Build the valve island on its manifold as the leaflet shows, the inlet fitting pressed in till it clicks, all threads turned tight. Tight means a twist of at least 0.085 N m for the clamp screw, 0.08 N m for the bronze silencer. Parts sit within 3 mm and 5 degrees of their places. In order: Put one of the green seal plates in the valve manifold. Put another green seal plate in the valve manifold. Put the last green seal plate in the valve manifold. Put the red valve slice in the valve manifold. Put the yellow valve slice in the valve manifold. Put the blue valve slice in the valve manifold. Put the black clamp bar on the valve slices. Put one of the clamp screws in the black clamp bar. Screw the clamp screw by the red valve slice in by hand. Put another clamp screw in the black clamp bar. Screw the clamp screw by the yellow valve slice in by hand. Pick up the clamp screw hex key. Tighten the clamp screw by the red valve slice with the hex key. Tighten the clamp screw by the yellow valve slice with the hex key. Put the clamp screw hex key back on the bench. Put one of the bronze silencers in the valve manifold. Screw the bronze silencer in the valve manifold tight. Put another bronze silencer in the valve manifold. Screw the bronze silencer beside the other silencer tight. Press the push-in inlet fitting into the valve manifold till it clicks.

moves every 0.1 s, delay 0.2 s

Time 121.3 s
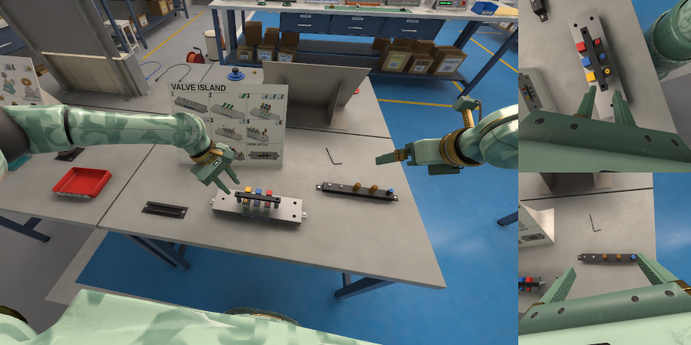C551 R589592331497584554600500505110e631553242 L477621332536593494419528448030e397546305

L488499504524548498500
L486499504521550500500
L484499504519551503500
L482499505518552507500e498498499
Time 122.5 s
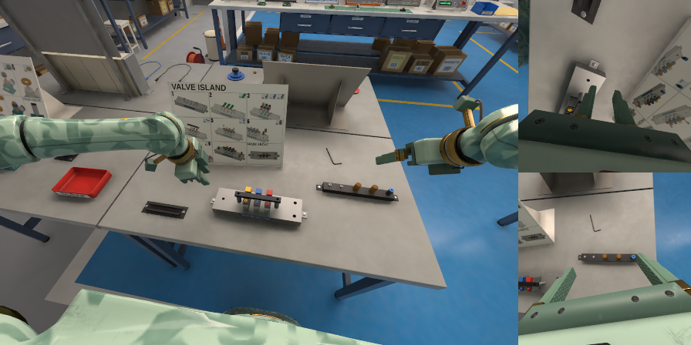C551 R589592331497584554600500505110e631553242 L457618341521596520508478597030e385546296

L476489510511549522500
L475488512513547526500e498488500
L475487513517545527500
L477485514521543525500
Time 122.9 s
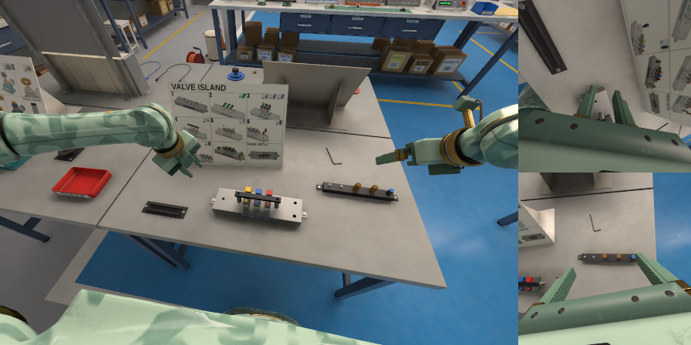C551 R589592331497584554600500505110e631553242 L447614345508596526576477561030e383543294

L479485514525542521500
L483485513525537516500
L488488510521529509500
L494492506514518505500
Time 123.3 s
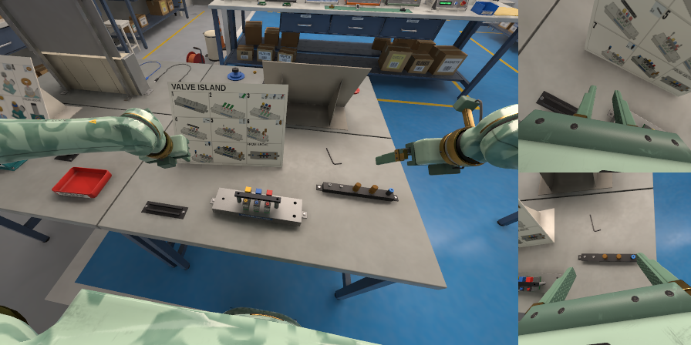C551 R589592331497584554600500506110e631553242 L438607352505582557600496497030e377542287

L497497502507508502500
L500499500502502500500
hold
hold
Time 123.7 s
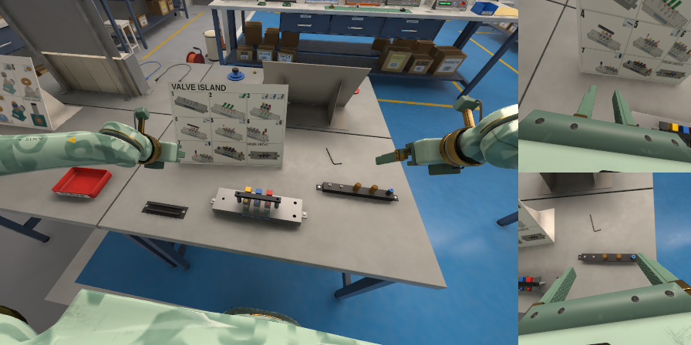C551 R589592331497584554600500505110e631553242 L437606353510576564599500485030e373543282

B500499504
B502496514
B504492528
B507488543
B509485556
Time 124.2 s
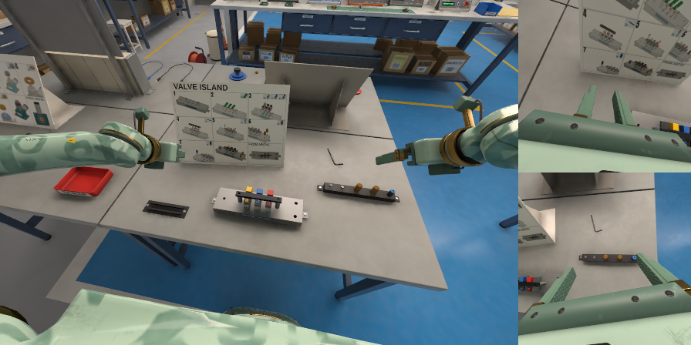C551 R589591331497584555600500505110e632553244 L437606353510576564599499485030e373543280

B510482566
B511480573
B512479575
B512479574
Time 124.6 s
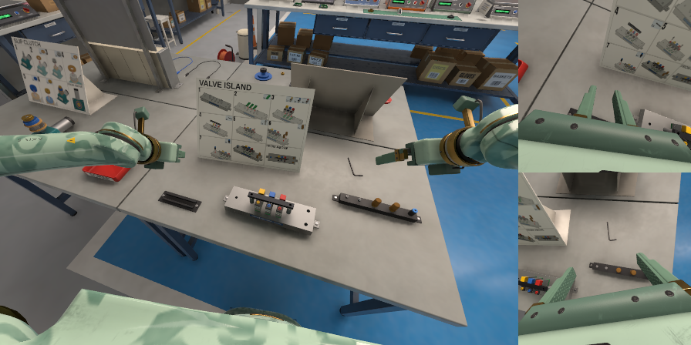C551 R589592331497584554600500505110e632553246 L437606353510576564599499485030e372543278

B511481570
B510483563
B508485554
B506489540
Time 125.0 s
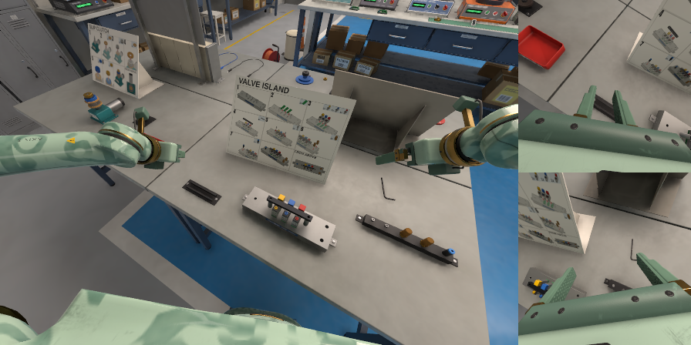C551 R589592331497584554600500505110e631553242 L437606353510576564599499485030e373543281

B504492527
hold
hold
hold
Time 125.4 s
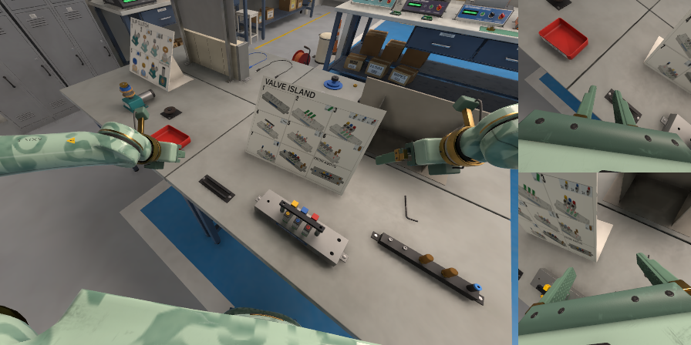C551 R589592331497584554600500505110e631553242 L437606353510576564599499485030e373543281

hold
hold
R503512489495502500460
R505526477489504499460
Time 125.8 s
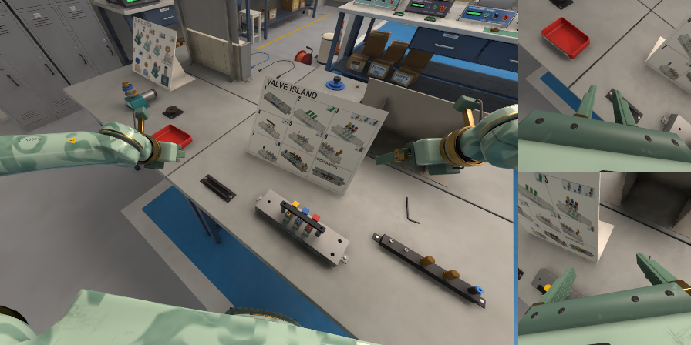C551 R589592331497584554600500505110e631553242 L437606353510576564599499485030e373543282

R507539466483506499460
R508546459480507500460
R509551455478508500460
R509550455478508501488
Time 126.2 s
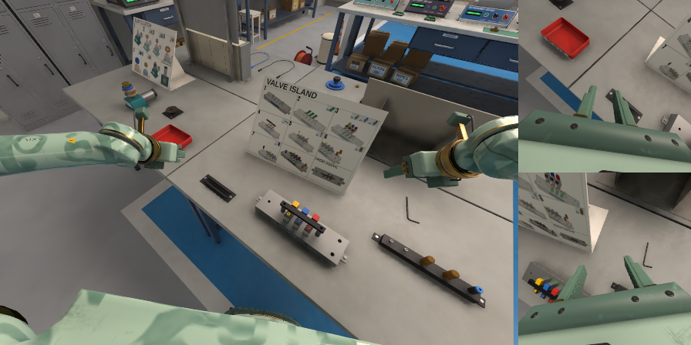C551 R591604321501592539600500499052e632554239 L437606353510576564599499485030e373543282

R508548457478507501500
R507545461481506502500
R505537473487505501500
R503527485492503500500
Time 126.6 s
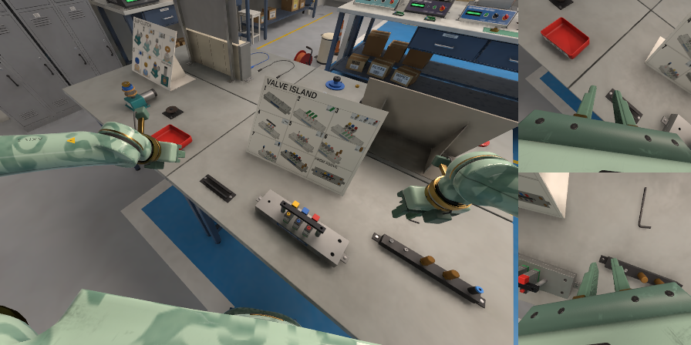C551 R595627301501600506599500487025e631557237 L437606353510576564599499485030e373543282

R501513494
R500504498
hold
hold
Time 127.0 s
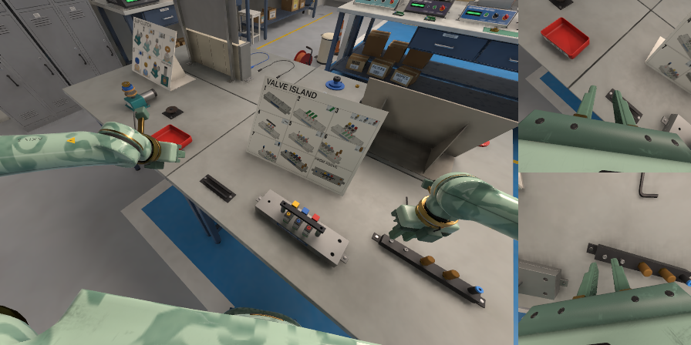C551 R596634297501600499599499485025e631560237 L437606353510576564599499485030e373543282

hold
hold
hold
R500499500
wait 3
R500512501
R501523501
R500524501500500501500
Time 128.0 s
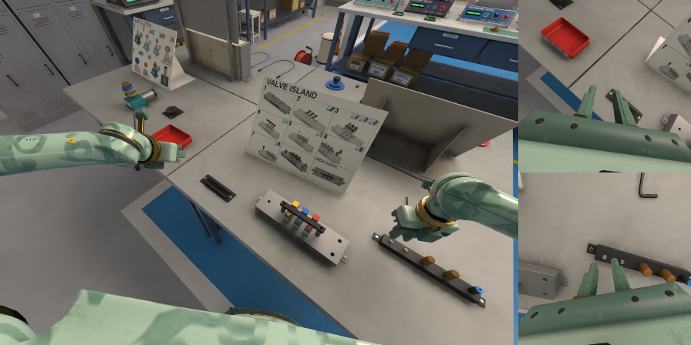C551 R596634297501600499599499485025e630560238 L437606353510576564599499485030e373543282

R500517500
R500509500
hold
hold
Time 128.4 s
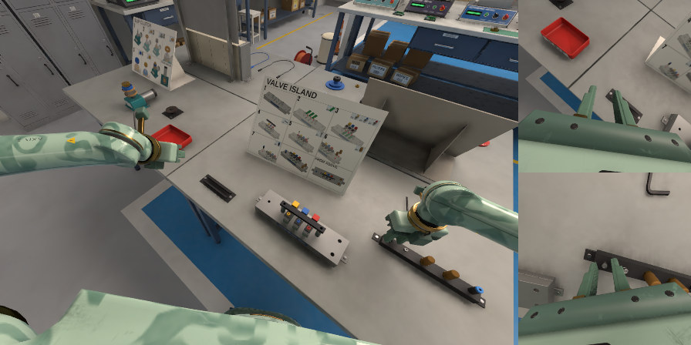C551 R596643297500600499599499485025e629564238 L437606353510576564599499485030e373543282

hold
R500499499500500500476
hold
hold
R500500500
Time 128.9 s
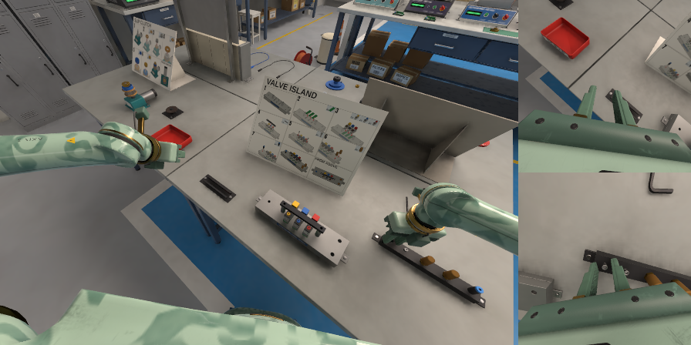C551 R596643297500600499599499485009e629564238 L437606353510576564599499485030e373543282

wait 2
R500492500
R500479500
R499466500
R498457500500498500500
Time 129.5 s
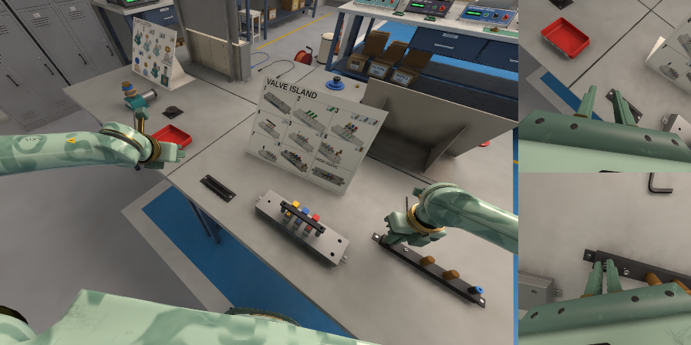C551 R596641297501600499599499485009e630562238 L437606353510576564599499485030e373543281

R490456500500490500500
R477461501500477500500
R462472503499464500500
R451485504499454500500
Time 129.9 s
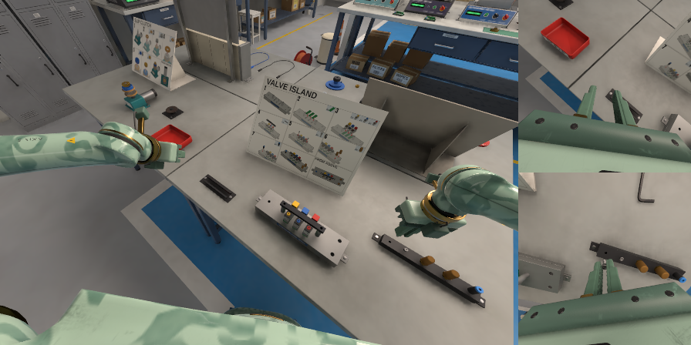C551 R593624298501600500600499494009e631556239 L437606353510576564599500485030e373543282

R447493504499449500500
R447496504500448500500
R446497504500447500500
R445497503500448501500
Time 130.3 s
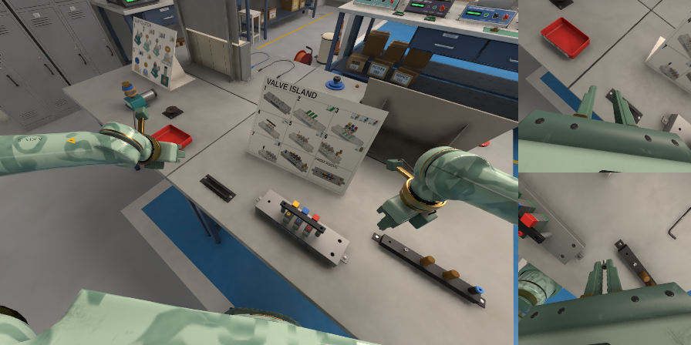C551 R571618300501600499576499565009e624562252 L437606353510576564599500485030e373543282

R446498503500449501500
R450500504500452501500
R461505503500462501500
R477511501500478501500
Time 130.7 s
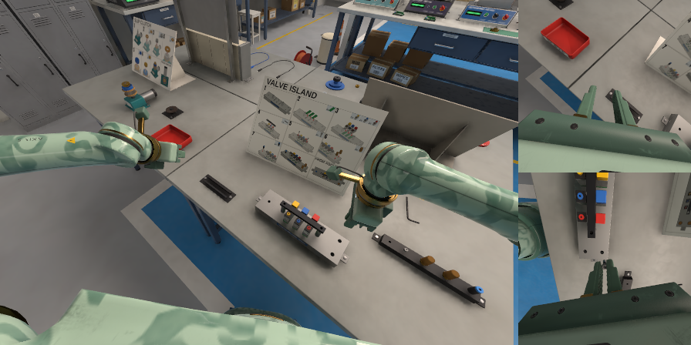C551 R549617302501600499513500599009e611569268 L437606353510576564599500485030e373543282

R492512500501491500500
R499507499501498500500
hold
hold
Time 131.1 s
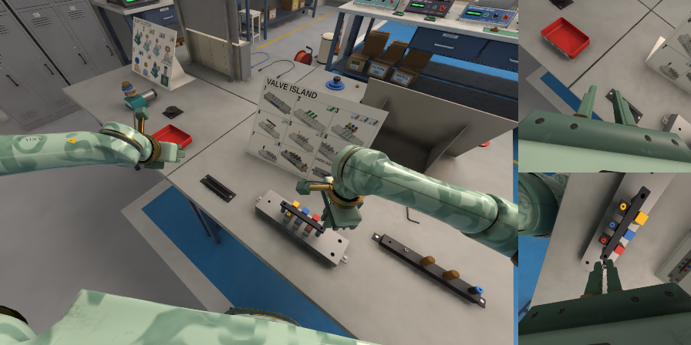C551 R542621302501600500491500600009e606573270 L437606353510576564599500485030e373543282

R500500500
R500502500
R499506500
R499509500
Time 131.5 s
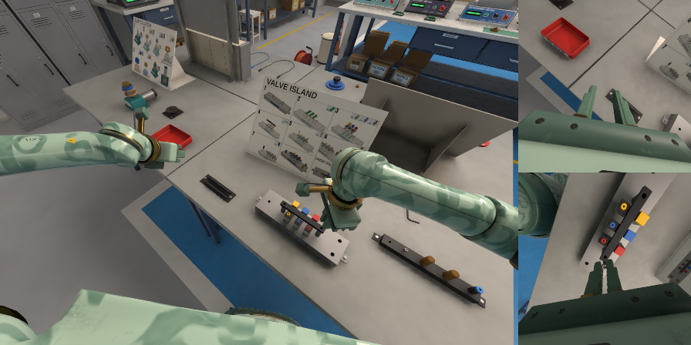C551 R543622302501600500492500600009e606573270 L437606353510576564599499485030e373543282

R499511500
R500509500
hold
hold
